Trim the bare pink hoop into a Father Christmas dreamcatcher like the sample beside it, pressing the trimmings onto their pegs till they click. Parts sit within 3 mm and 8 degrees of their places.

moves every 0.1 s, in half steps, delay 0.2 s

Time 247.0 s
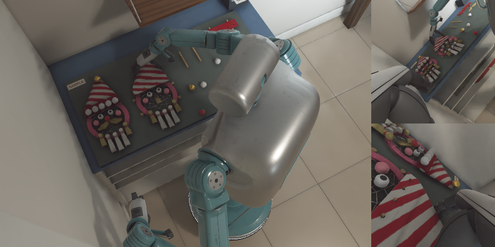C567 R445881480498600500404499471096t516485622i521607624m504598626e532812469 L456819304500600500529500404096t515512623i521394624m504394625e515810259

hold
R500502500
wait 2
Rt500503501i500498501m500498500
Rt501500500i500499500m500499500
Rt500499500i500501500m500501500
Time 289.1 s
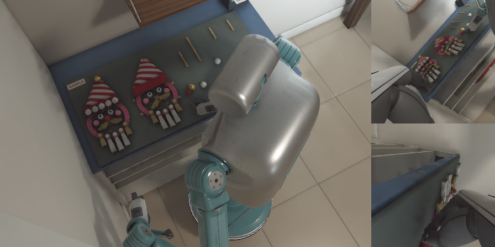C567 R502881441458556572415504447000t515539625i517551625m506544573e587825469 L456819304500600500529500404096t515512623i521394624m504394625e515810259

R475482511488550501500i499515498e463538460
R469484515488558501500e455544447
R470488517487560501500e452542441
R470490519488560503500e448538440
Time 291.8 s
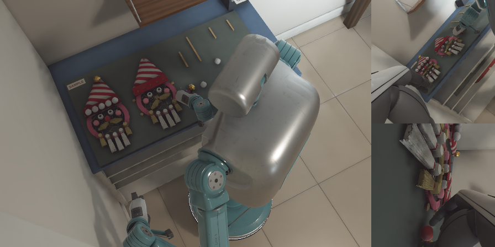C567 R492882452519569570405496530018t515524624i515571625m506543574e568839448 L456819304500600500529500404096t515512623i521394624m504394625e515810259

Rt500504500i500496500
Rt500504500i500496500
Rt500504500i500496500
Rt500501499i500498499
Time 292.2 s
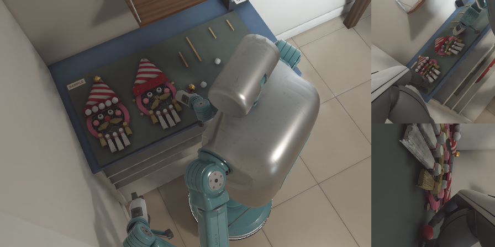C567 R492882452519569570405496530011t515529624i515566625m506543574e568839448 L456819304500600500529500404096t515512623i521394624m504394625e515810259

Rt501505498i501494498m500500497
Rt501507498i501493498
Rm500500497
R500498500m500500497
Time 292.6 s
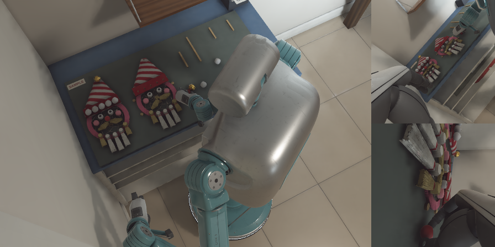C567 R492882452519569570405496530009t515530624i515565625m506544574e568839448 L456819304500600500529500404096t515512623i521394624m504394625e515810259

R501484498m500500497
R504470495496498500500m500500497
R506474496481496504500
R509486500462494507500m500500497
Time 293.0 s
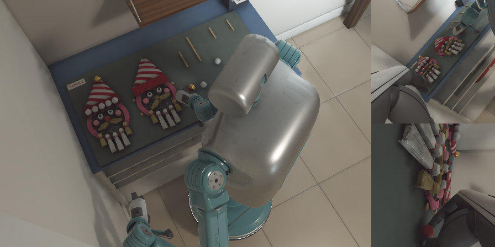C567 R492881452519569570405496530009t516531624i516565625m506544570e568838448 L456819304500600500529500404096t515512623i521394624m504394625e515810259

R509492500448492510500e544478548
R512494499439490510500m500500497
R512496497434488510500
R514500498433488512500m500501497
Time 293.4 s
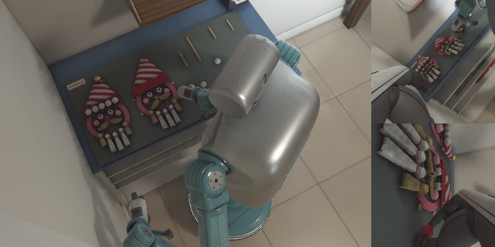C567 R493878450513585552404499527009t516531624i516565625m506544566e575836454 L456819304500600500529500404096t515512623i521394624m504394625e515810259

R515502496433488512500
R515504496432490511500
R512508497431490507500
R512510497433490503500
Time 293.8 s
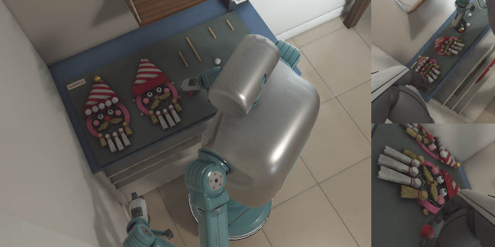C567 R496878448503600508402502518009t516531624i515565625m506545563e587827466 L456819304500600500529500404096t515512623i521394624m504394625e515810259

R510508498436490500500
R509510500441492500500
R509512500442492498500e489498506
R510514498438490497500e484526482
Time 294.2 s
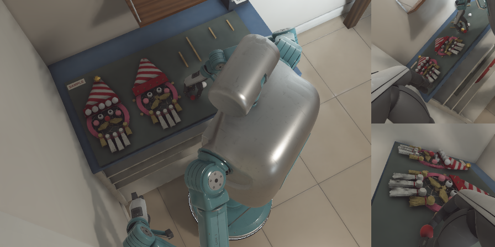C567 R499879445502592462400505508009t516531624i515565625m506545563e591817476 L456819304500600500529500404096t515512623i521394624m504394625e515810259

R508512492436490500500
R508510492438490501500
R506510492452492500500
R503512493469496501500
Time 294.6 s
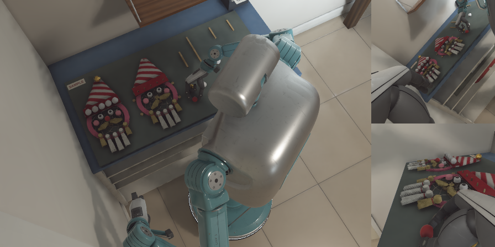C567 R501881444506568427400508499009t516531624i515565625m506545563e587820474 L456819304500600500529500404096t515512623i521394624m504394625e515810259

R502512496485498500500
hold
R501502498
hold
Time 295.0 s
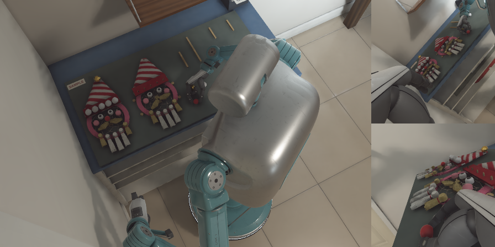C567 R502883442509547412400507494009t516531624i515565625m506545563e581826469 L456819304500600500529500404096t515512623i521394624m504394625e515810259

hold
Rt500505499i501495499
Rt500502500i500498500
Rt500499500i500501500
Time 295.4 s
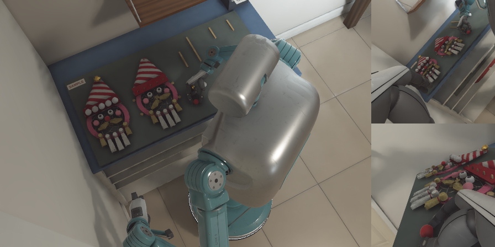C567 R502883442509547412400507493009t516531624i515565625m506545563e581826469 L456819304500600500529500404096t515512623i521394624m504394625e515810259

Rt500499500i500501500
Rt500498500i500502500
Rt500498500i500502500
Rt500493500i500506500m500500502
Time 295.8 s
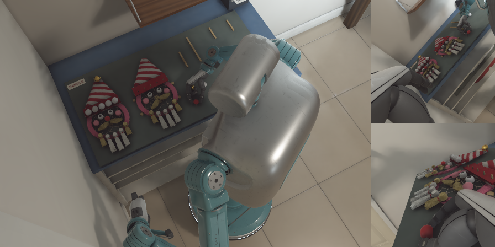C567 R502883442509547412400507493011t515529624i515566625m506545563e581826469 L456819304500600500529500404096t515512623i521394624m504394625e515810259

Rt500493500i500505500m500499506
Rm500498507
Rm500499507
R500496500m500500505
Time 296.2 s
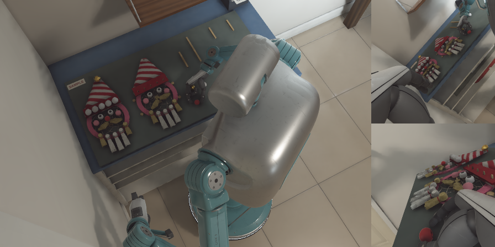C567 R502883442509547412400507493020t515523624i515572625m506544567e581826469 L456819304500600500529500404096t515512623i521394624m504394625e515810259

R500480500t500499500m500501504
R500466500502498501500
R501464498515492505500
R502470495533484510500
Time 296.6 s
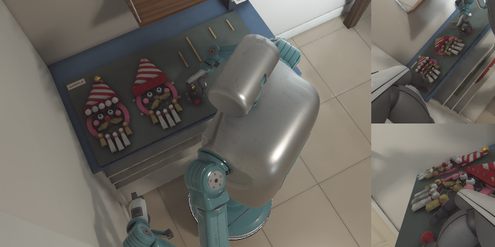C567 R502880442510547412400507493022t515521624i515572625m506544573e581826470 L456819304500600500529500404096t515512623i521394624m504394625e515810259

R501480492546478516500
R501486492552474516500
R502490490554472517500
R503492488554472517500
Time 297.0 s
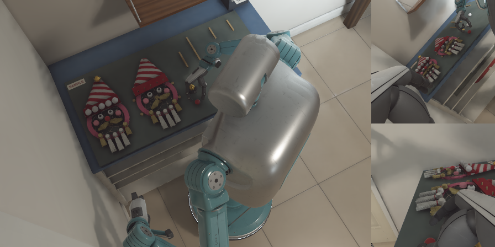C567 R502876441515568429402502482022t515521624i515573625m506544574e585820475 L456819304500600500529500404096t515512623i521394624m504394625e515810259

R503492488554472517500
R505494489556472516500
R505496489556472516500
R505498489555474520500
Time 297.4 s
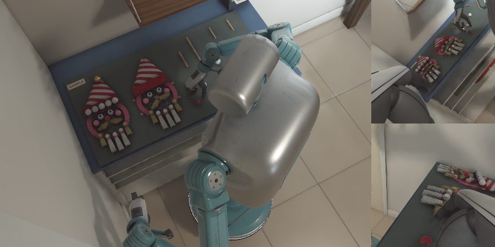C567 R503875440516592464407501463022t515521624i515573625m506544574e586815479 L456819304500600500529500404096t515512623i521394624m504394625e515810259

R505498489550474526500
R509498489547474532500
R510500491545474537500
R510500491544472539500
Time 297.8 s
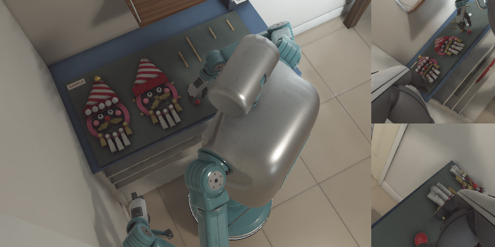C567 R504875439503600503416504447022t515521624i515573625m506544574e586815480 L456819304500600500529500404096t515512623i521394624m504394625e515810259

R510502491544472539500
R510504491541472540500
R510504493541472540500
R509504495543474541500
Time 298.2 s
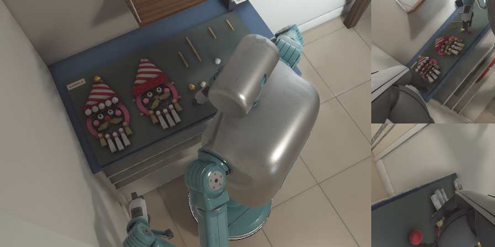C567 R505875438472591531427501432022t515521624i515573625m506544574e594816476 L456819304500600500529500404096t515512623i521394624m504394625e515810259

R508506497541476540500
R508508497535478535500
R505508498526482525500
R505510498518488514500
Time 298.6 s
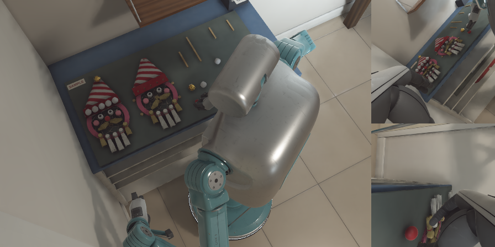C567 R505875437442567546440503420022t515521624i515573625m506544574e605817469 L456819304500600500529500404096t515512623i521394624m504394625e515810259

hold
R500502500504500502500
hold
R500500500
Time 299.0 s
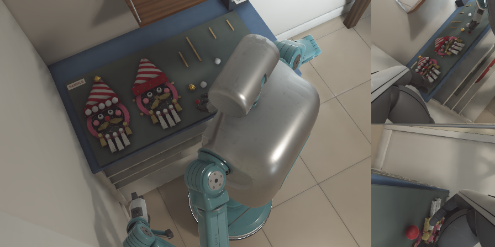C567 R506876437433556548446507416022t515521624i515573625m506544574e610818464 L456819304500600500529500404096t515512623i521394624m504394625e515810259

hold
R500502500500502500500
R499502502500508500500
R497504501498516499500
R494506499498524499500
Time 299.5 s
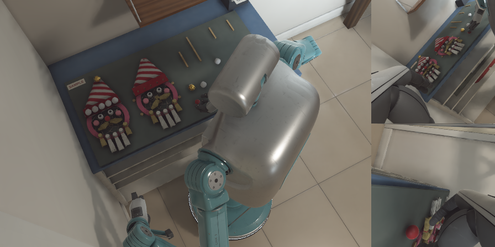C567 R506876437433556549445507417022t515521624i515573625m506544574e610818463 L456819304500600500529500404096t515512623i521394624m504394625e515810259

R495510498498528499500
R495510498500530500500
R494508499500528500500
R496508500498522499500
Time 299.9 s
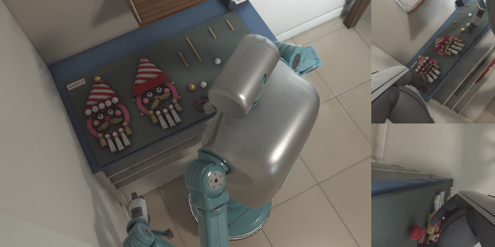C567 R505877438443557559431506428022t515521624i515573625m506544574e611823455 L456819304500600500529500404096t515512623i521394624m504394625e515810259

R495510502498514499500
R494514504500508500500
R495518507
R494518508
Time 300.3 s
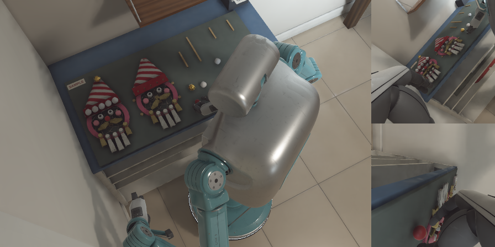C567 R504879438452557566422506438022t515521624i515573625m506544574e611828445 L456819304500600500529500404096t515512623i521394624m504394625e515810259

R495514507
hold
hold
hold
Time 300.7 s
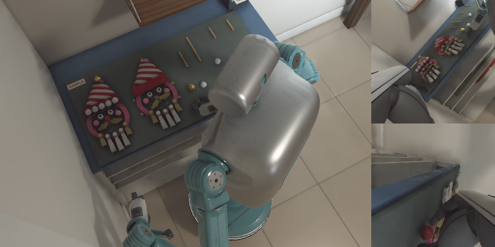C567 R503883439452557567421506438022t515521624i515573625m506544574e610830443 L456819304500600500529500404096t515512623i521394624m504394625e515810259

hold
Rt500503500i500497500
Rt500505500i500495500
hold
Rt500504500i500495500
Rt500504500i500495500
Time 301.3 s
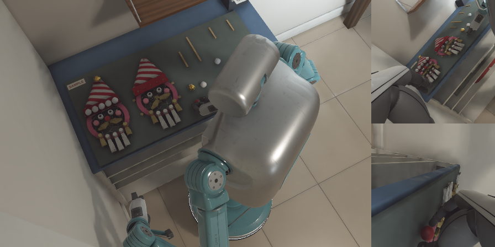C567 R503883439452557567421506438017t515524624i515569625m506544574e610830443 L456819304500600500529500404096t515512623i521394624m504394625e515810259

Rt500504500i500495500
Rt500504500i500495500
Rt500501500i500498500
Rt500504499i500495498m500500499
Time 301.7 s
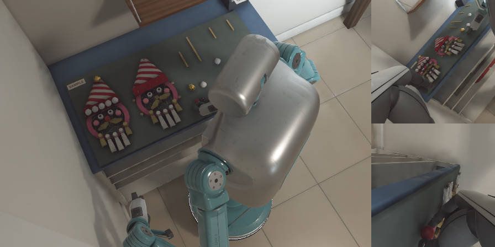C567 R503883439452557567421506438011t515528624i515564626m506544574e610830443 L456819304500600500529500404096t515512623i521394624m504394625e515810259

Rt501507498i501492497m500500497
hold
Rt500509498m500500497
R500498500m500500497
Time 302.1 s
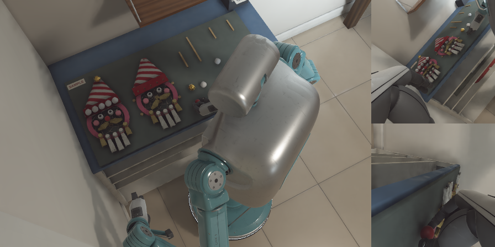C567 R503883439452557567421506438010t515529624i515562625m507544572e610830443 L456819304500600500529500404096t515512623i521394624m504394625e515810259

R499490502498500499500m500500497
R499482502495502498500t501508498m500500497
R497482501481508494500
R497488503469512491500i501492498m500500497
